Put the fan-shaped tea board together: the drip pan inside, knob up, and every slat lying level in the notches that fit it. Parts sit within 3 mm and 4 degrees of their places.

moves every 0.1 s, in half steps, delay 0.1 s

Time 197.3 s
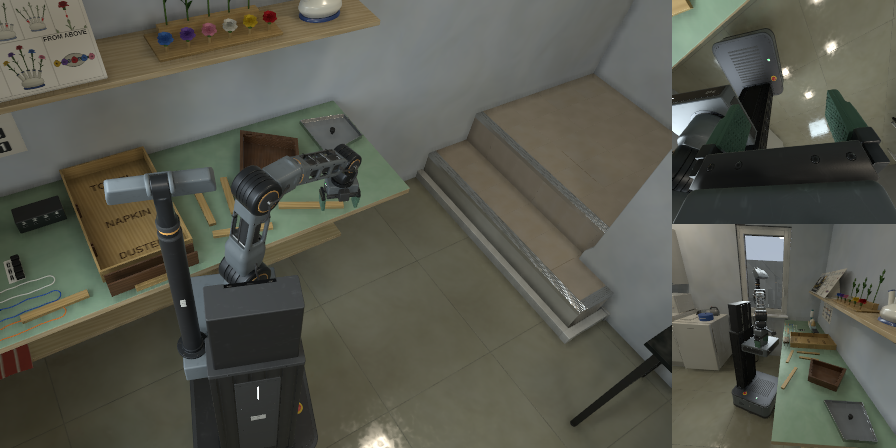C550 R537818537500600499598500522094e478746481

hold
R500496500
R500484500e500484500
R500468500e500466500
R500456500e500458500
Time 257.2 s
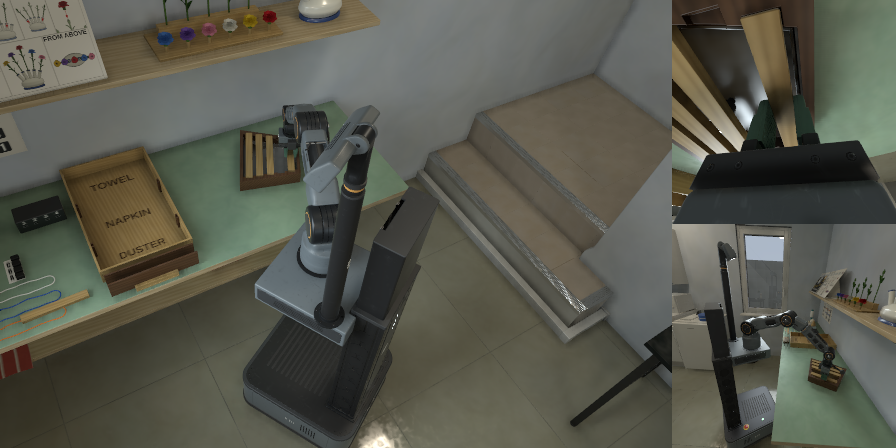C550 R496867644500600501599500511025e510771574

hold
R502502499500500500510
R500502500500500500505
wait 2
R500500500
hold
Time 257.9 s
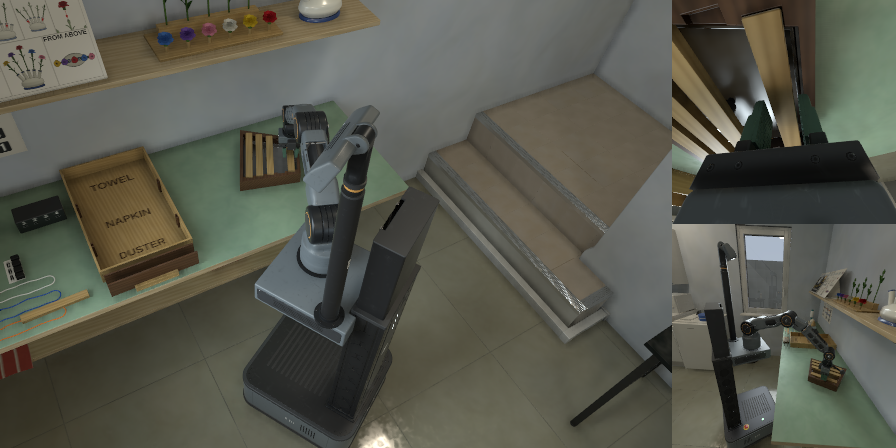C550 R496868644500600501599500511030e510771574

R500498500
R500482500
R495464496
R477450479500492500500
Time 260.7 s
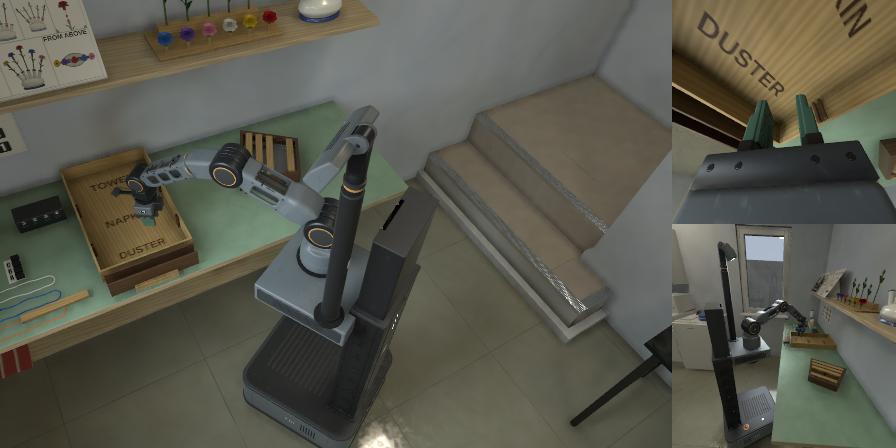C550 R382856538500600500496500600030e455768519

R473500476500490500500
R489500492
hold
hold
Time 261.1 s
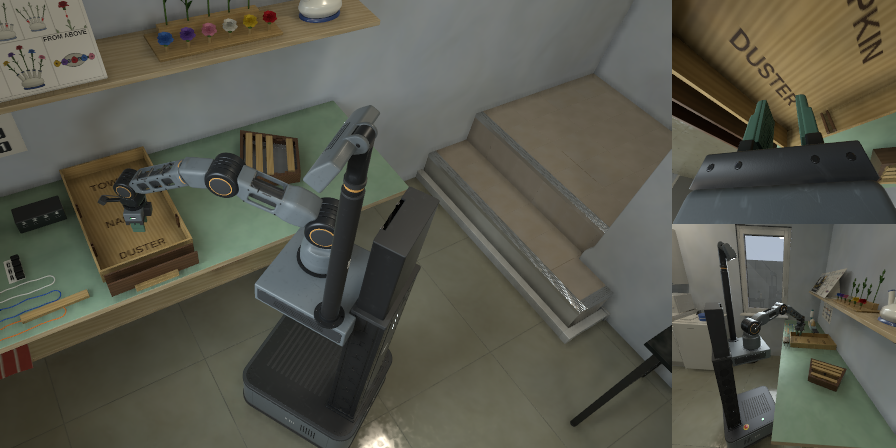C550 R378856535501600500492500600030e453772517

R501498502
R500498500 B500500500
B505500507
B516500521
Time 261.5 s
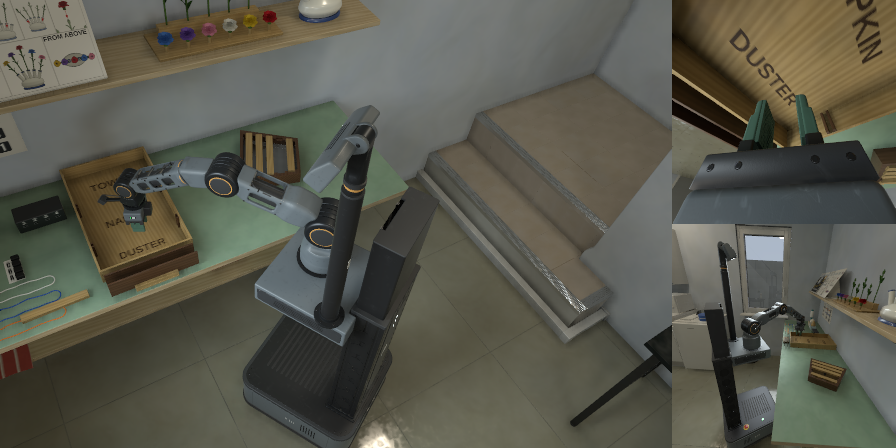C550 R378856535500600500492500600030e453771517

R497502499 B527501541
B536502561
R499500494500498500500 B543504572
B549505578
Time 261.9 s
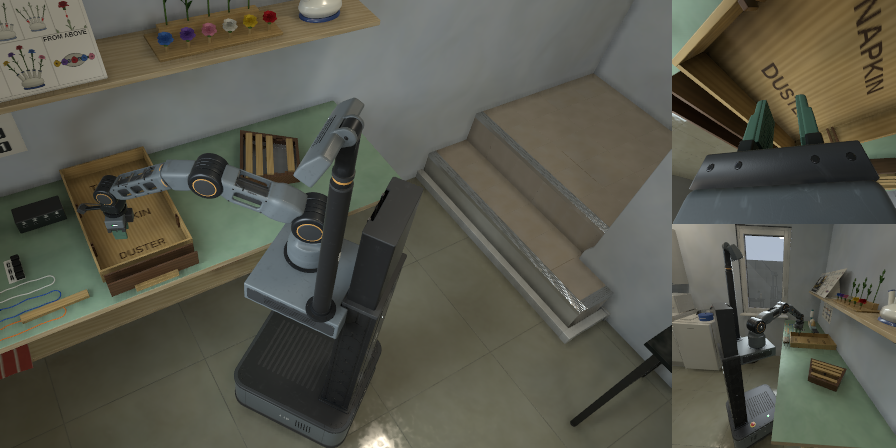C550 R363856523500600500481500598030e442771515

B553506580
B553506577
B550505571
B545505562
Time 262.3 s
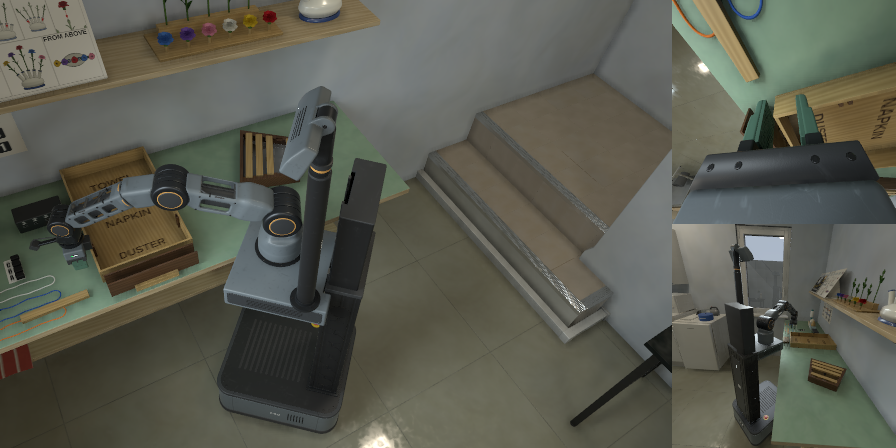C550 R340856492500600500459500591030e419771502

B538504552
B529504537
R502498504 B518503521
hold
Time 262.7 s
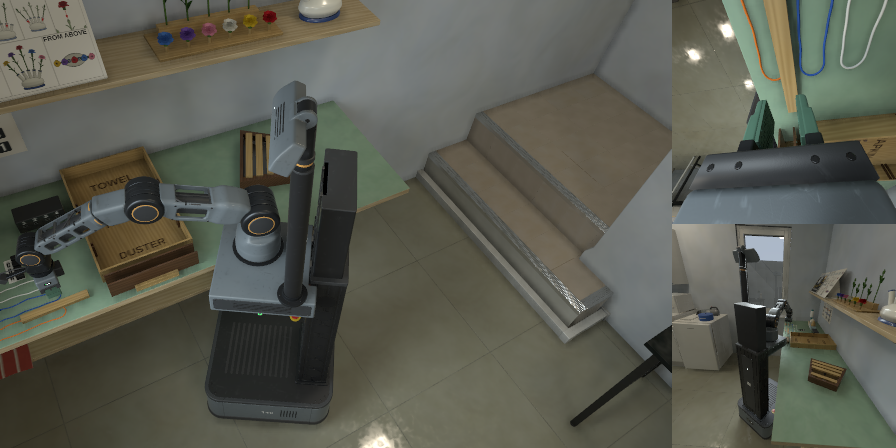C550 R329856468500600500446500584030e404772489

R503498505
R502498504
hold
hold
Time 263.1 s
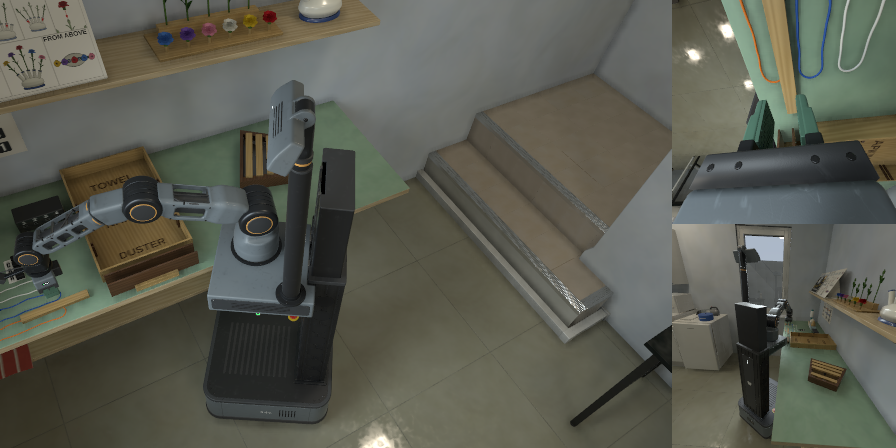C550 R328856470500600500446500584030e403771489

hold
R498510496 B500500500
R494518494
R494518494
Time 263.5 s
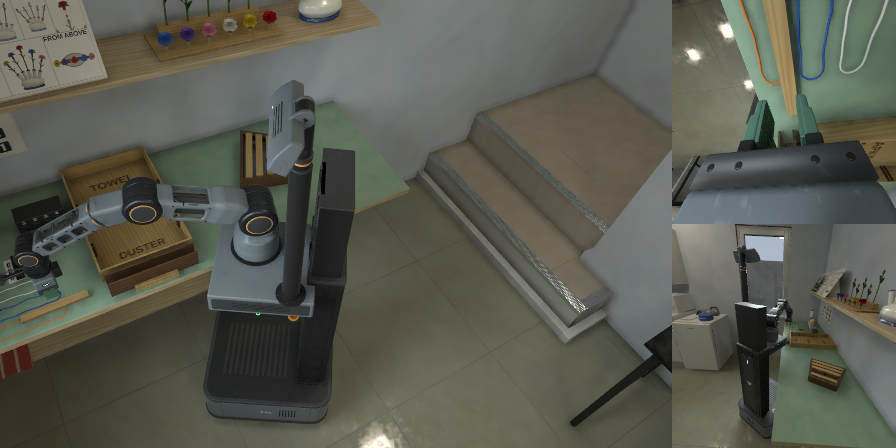C550 R327858469500600500446500584030e402773488

R495512496
R499506498
R500502500
hold
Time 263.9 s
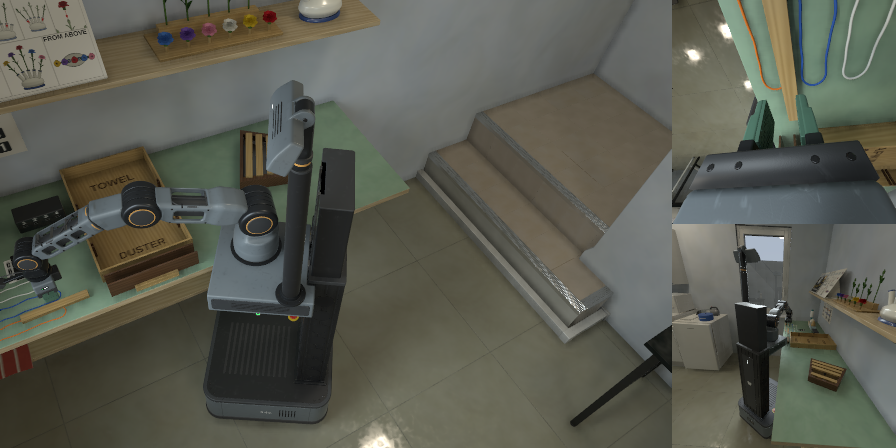C550 R327860468500600500446500584030e402775488

hold
hold
R499514503500500500508
R498530505
R498552508
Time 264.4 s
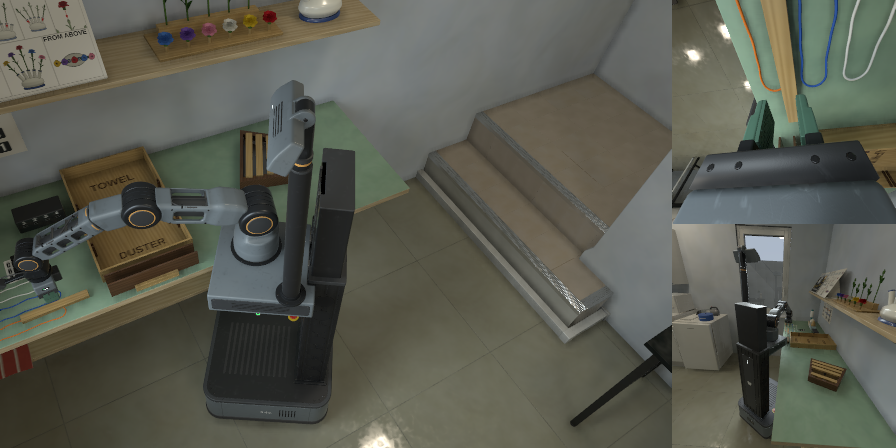C550 R327862469500600500446500584030e402776488

R497566506
R497564504
R499552503
R500532500
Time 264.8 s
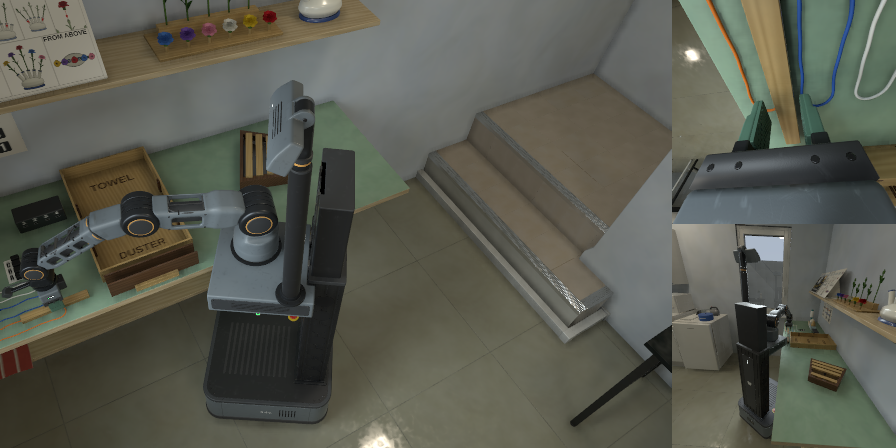C550 R326877470500600500446500584038e399787488

R500516500
hold
R500500500
hold
hold
